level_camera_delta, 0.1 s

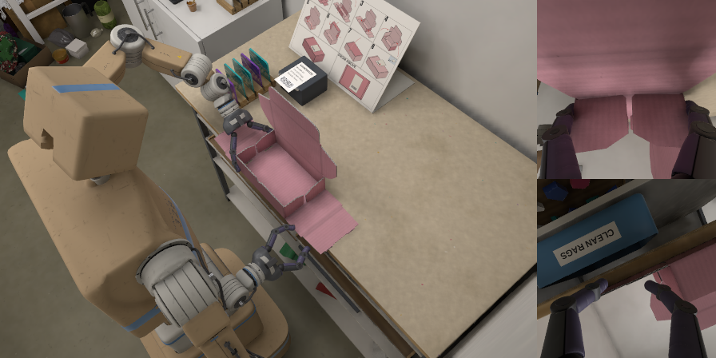R -37 1116 504, 71 22 67, -53 -46 71, 53, tips 0 -35 146, 0 34 147. L -149 1100 784, 46 67 -59, 79 -1 61, 126, tips 0 85 139, 0 -77 144. Base. Camera 1968, -9 84 53, 99 11 0

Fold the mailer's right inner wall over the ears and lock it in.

R514499511499500499501t500500500i500500500 L500501500500500500500t500474509i500537508 B500500500
